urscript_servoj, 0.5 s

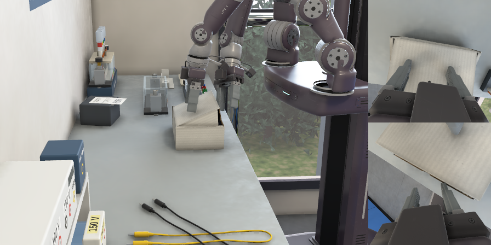R joints -24 -7 52 114 97 20 -92, 332 17 94, 20 46 -86, 44 -83 -35, 50. L joints -20 30 6 106 -2 30 11, 461 45 117, 14 -3 -99, -19 -98 0, 79. Torso joints 658. Base. Camera 864 1553 575, -23 -92 -32, -97 24 0
servoj([-0.4205, -0.1148, 0.9045, 1.9846, 1.6893, 0.3514, -1.6124]) # right
rq_move(119) # right
servoj([-0.3565, 0.5192, 0.0988, 1.8550, -0.0409, 0.5226, 0.1977]) # left
rq_move(41) # left
set_torso([0.658])
set_base([0.000, 0.000, 0.0000])

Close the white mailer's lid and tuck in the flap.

servoj([-0.4419, -0.0527, 0.5982, 2.2546, 1.5486, 0.2408, -1.3306]) # right
servoj([-0.3586, 0.5219, 0.1322, 1.8907, -0.0466, 0.4506, 0.2067]) # left
set_base([0.000, 0.000, 0.0003])
